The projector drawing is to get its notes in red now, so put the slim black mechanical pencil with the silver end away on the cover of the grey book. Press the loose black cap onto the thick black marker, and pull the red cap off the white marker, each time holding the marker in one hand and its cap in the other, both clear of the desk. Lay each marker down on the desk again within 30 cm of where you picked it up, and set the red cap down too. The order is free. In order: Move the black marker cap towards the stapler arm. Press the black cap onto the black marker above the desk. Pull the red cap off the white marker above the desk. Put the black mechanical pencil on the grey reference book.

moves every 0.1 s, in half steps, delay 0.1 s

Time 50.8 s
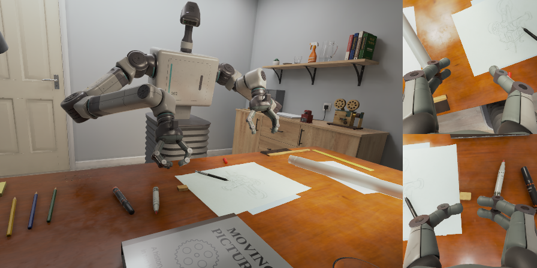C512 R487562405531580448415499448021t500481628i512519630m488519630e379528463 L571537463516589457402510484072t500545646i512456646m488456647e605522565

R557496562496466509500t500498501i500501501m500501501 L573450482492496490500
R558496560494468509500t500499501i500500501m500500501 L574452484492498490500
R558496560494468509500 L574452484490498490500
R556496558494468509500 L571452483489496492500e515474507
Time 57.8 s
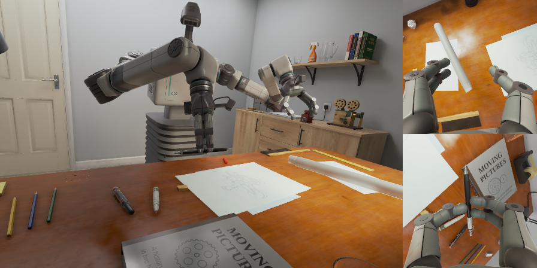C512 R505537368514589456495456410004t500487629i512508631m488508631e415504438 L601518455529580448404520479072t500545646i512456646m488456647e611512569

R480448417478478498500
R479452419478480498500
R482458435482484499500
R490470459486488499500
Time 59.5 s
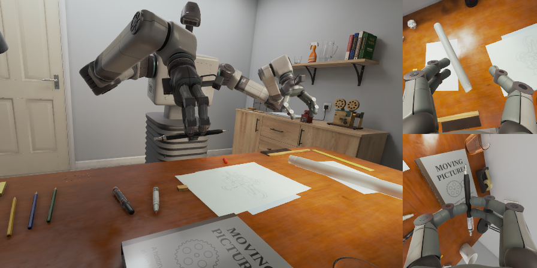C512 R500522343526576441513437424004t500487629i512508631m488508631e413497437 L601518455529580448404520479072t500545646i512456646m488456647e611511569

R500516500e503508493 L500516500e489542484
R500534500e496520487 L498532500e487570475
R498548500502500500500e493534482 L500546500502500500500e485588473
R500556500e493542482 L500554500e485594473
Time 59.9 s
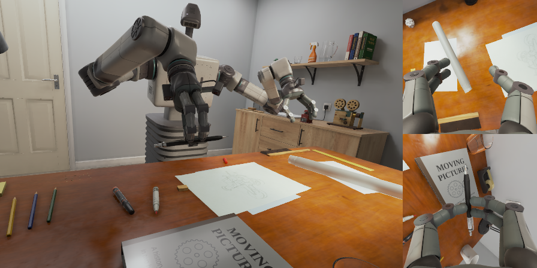C512 R500527343526576441513437424004t500487629i512508631m488508631e412499436 L601523455529580448404520479072t500545646i512456646m488456647e609519567

R500552500e493544482 L500552500e485590475
R498542502e495544483 L500544502e490580476
R497534504e497544483 L499534504e493572474
R499532504e497546483 L497534504e493570472
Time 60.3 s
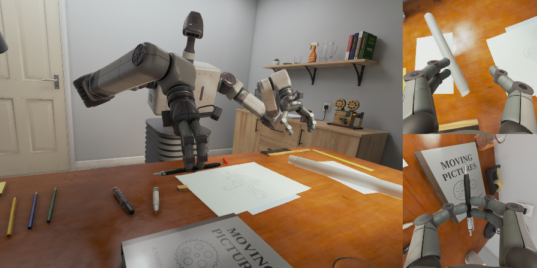C512 R500540342526577442513438423004t500487629i512508631m488508631e409509432 L602535454528581448404520479072t500545646i512456646m488456647e607539563

R500534502e500546482 L498536502500498500500e494570470
R500534502e500546482 L500534502e494570470
R499532504e498546481 L500534502e492574468
R497530504e498546481 L500532502e488576465
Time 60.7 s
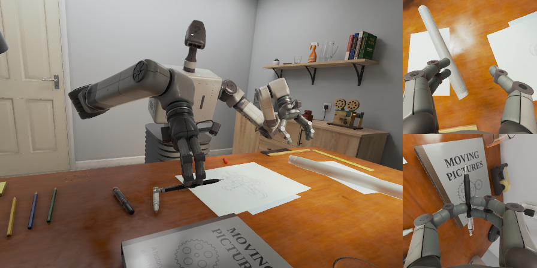C512 R500548342526577442513438423004t500487629i512508631m488508631e407519428 L601544454528581448404520479072t500545646i512456646m488456647e605555558

R497524504e498544481 L497528504e485576460
R497514504e498542481 L497518504e487572453
R499500504498500500500e501530484 L499502506498500498500e483560452
R499488504 L499494504e484532468
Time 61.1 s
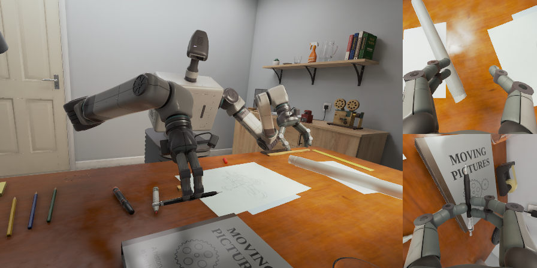C512 R500555343526577442513438423004t500487629i512508631m488508631e405529424 L601550455529581448404520478072t500545646i512456646m488456647e603571550

L497490504
hold
L500504502
hold
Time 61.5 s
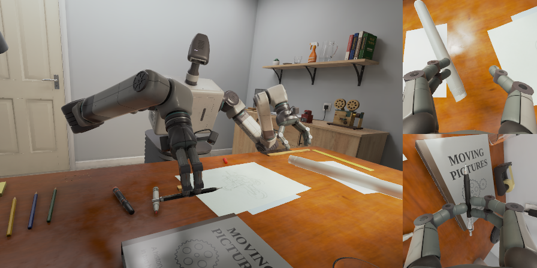C512 R500552343526576441513437424004t500487629i512508631m488508631e404529424 L601549455529580448405521478072t500545646i512456646m488456647e601575546

R503506496504500501500
R503508494509500504500 L500498502
R504512491517500509500
R507520487524500513500
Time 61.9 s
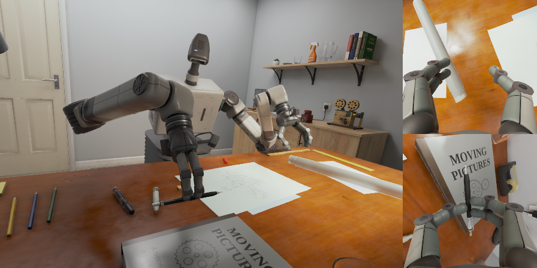C512 R500554342525579444514440421004t500487629i512508631m488508631e406529423 L601550455529580448405521478072t500545646i512456646m488456647e601575546

R509522483528502516500
R509524483528502516500
R509524483528502516500
R507526483529502516500 L500498502
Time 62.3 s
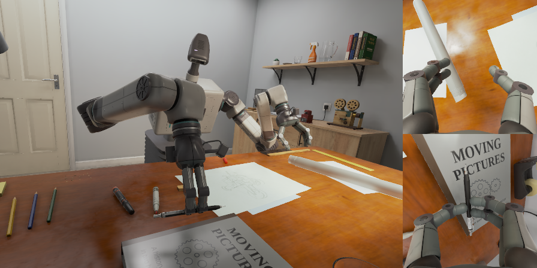C512 R502560339516591461518458411004t500487629i512508631m488508631e421526421 L601550455529580448405521478072t500545646i512456646m488456647e601575546

R507526485526502513500
R506530489520502512500
R501532494513500509500
R498530502
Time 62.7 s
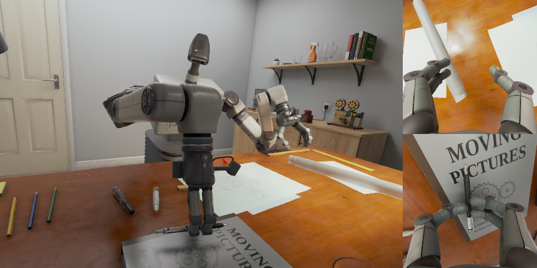C512 R504567335506598479521479405004t500487629i512508631m488508631e441520421 L601550455529580448405521478072t500545646i512456646m488456647e601575546

R495522503
hold
hold
Rt500503500i500496498m500496498
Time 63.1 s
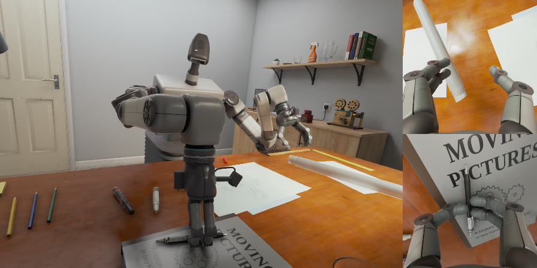C512 R504571335504598482521481404003t500488628i512508631m488508631e445520422 L601549455529580448405521478072t500545646i512456646m488456647e600575546

Rt500504499i500495497m500495497
Rt500502500i500497499m500497499
R497504504t500500499i500500501m500500501
R497502504t500499500i500501500m500501500
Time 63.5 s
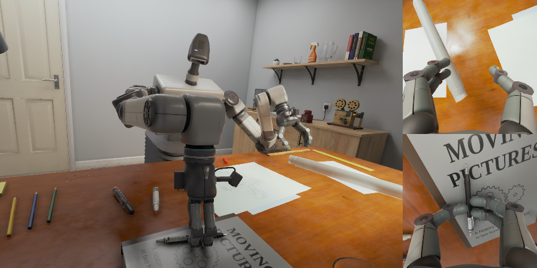C512 R504571335504598482522481404003t500488628i512508631m488508631e445520422 L601550455529580448405521478072t500545646i512456646m488456647e600575546

Rt500498500i500502500m500502500
Rt500497500i500502499m500502499
R495502503t500496501i500503500m500503500
Rt500492502i500507500m500507500
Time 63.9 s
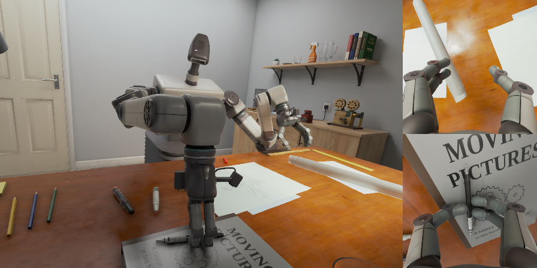C512 R504571335504598482521481404006t500488627i512510631m488510631e445520422 L601550455529580448405521478072t500545646i512456646m488456647e601575546

Rt500491503i500506500m500506500
Rt500491503
R497502504t500492504
Rt500493504
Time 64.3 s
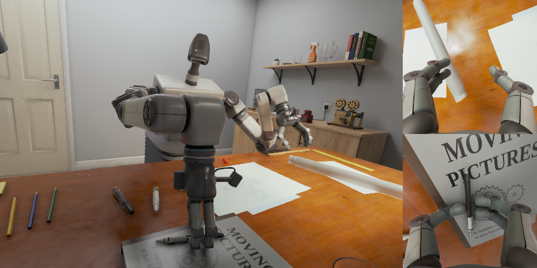C512 R504571335504598482521481404017t500483627i512516631m488516631e445520422 L601550455529580448405521478072t500545646i512456646m488456647e601575546

Rt500493504
Rt500493504
Rt500494505
hold
R497504506t500492504i500502499m500502499
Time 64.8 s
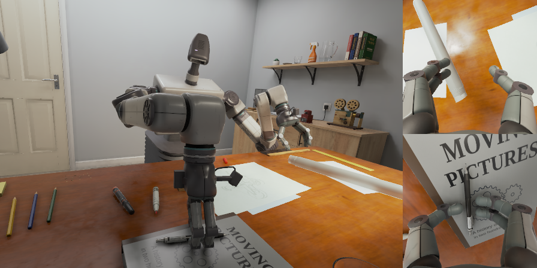C512 R504570335504598482522481404020t500480628i512517631m488517631e445520422 L601550455529580448405521478072t500545646i512456646m488456647e601575546

R497488506t500491504
R497468506m500502500
R494458509489500494500t500489501i500507500m500507500
R491460515480500488500t500492498i500512500m500512500
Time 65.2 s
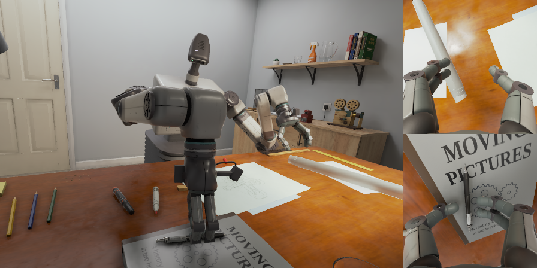C512 R504566335505598481521480404030t500472632i512519630m488519630e445518422 L601550455529580448405521478072t500545646i512456646m488456647e601575546

R486472518474500487500t500491504i500517506m500516506
R490474520472498484500t500490511i500516512m500516512
R491476523471498484500t500490513i500511513m500511513
R491476523471498484500
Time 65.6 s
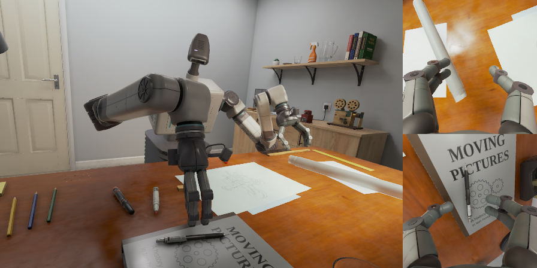C512 R502560338515591462519459411060t500460639i512537639m488537639e424524420 L601550455529580448405521478072t500545646i512456646m488456647e601575546

R487468526471498484500t500498504i500505505m500505505
R478458530472498484500i500504503m500504503
R467446534480498490500
R460438537493500497500
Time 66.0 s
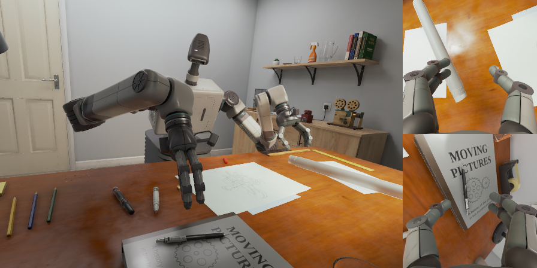C512 R498552344525578443514439422071t500456645i512544646m488543646e406528423 L601550455529580448405521479072t500545646i512456646m488456647e601575546

R463442534500502502500t500499500
R471454525
R483472515
hold
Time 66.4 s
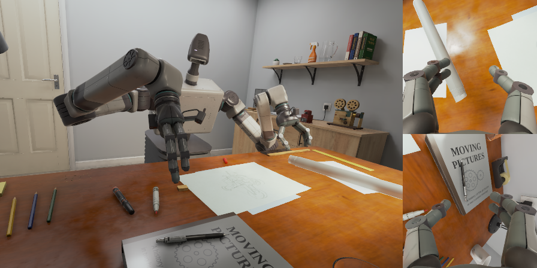C512 R491541349524577441513438423072t500455645i512544646m488544646e397524425 L601550455529580448405521478072t500545646i512456646m488456647e601575546

hold
hold
hold
hold
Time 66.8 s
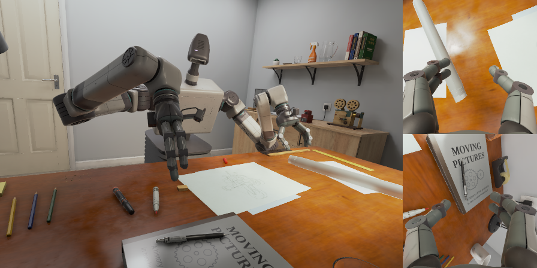C512 R491541350524578442514438423072t500455645i512544646m488544647e396524426 L601550455529580448405521478072t500545646i512456646m488456647e601575546

hold
hold
hold
hold
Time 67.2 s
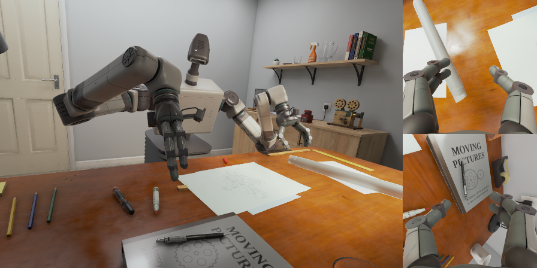C512 R491541350524578442514438423072t500455645i512544646m488544647e396524426 L601550455529580448405521478072t500545646i512456646m488456647e601575546

hold
